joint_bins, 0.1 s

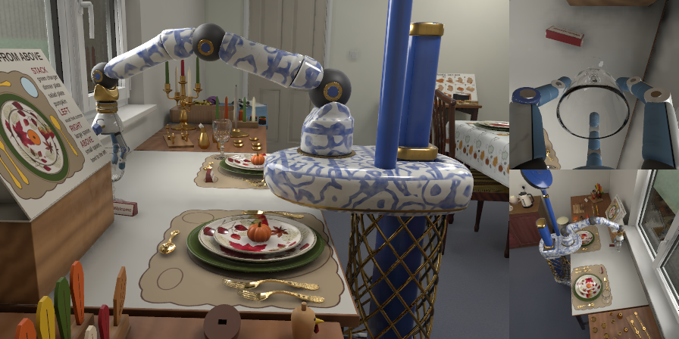R joints 0 64 -19 51 19 67 15, 681 -88 128, 0 0 -100, 86 -52 0, 74, tips 0 -46 147, 38 22 146, -39 22 147. Torso joints 559. Base. Camera 266 1224 457, -1 -97 -25, -100 0 2

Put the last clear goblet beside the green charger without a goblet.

128 126 128 127 128 131 128 107 128 128 128 128 128 128 128 128 128 128 128 128 128
